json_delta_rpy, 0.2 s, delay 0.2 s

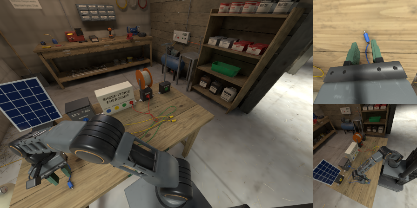R 339 389 73, -42 -7 -91, -16 99 0, 32. Base. Camera 10 121 601, 63 -41 -66, -55 -84 0

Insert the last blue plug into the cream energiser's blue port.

{"arm": {"position": {"x": -1.8, "y": 0.9, "z": -0.6}, "rotation": {"roll": -0.1, "pitch": 0.0, "yaw": 1.5}}}
